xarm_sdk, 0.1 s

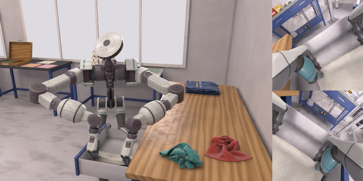R 700 -107 694, -21 8 -97, 91 -35 -22, 2, tips 15 37 153, 29 58 153, 9 62 155. L 779 97 693, -21 7 -98, -91 35 22, 1, tips 29 -37 153, 30 -61 154, 5 -55 152. Base. Camera 2015 14 1587, -94 11 -31, 11 99 0
right.set_servo_cartesian([699.7, -107.5, 693.8, -167.1, 0.2, 68.8])
right.set_gripper_position(16)
right.move_thumb(15.0, 37.1, 152.8)
right.move_index(29.3, 57.7, 153.3)
right.move_middle(8.9, 61.7, 154.9)
left.set_servo_cartesian([779.2, 97.1, 693.4, 167.4, -0.3, -111.0])
left.set_gripper_position(7)
left.move_thumb(29.0, -36.6, 153.3)
left.move_index(29.6, -60.7, 154.3)
left.move_middle(5.3, -55.1, 152.3)
base.move(0.0, 0.0, 0.0)

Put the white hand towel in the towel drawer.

right.set_servo_cartesian([707.8, -110.4, 689.4, -166.4, 0.2, 69.1])
right.set_gripper_position(0)
right.move_thumb(25.7, 74.3, 138.8)
right.move_index(28.3, 37.0, 143.3)
right.move_middle(7.2, 49.2, 148.1)
left.set_servo_cartesian([787.0, 95.0, 688.2, 166.6, -0.2, -111.0])
left.set_gripper_position(0)
left.move_thumb(25.0, -72.4, 139.2)
left.move_index(28.5, -38.0, 143.2)
left.move_middle(6.8, -48.9, 148.5)
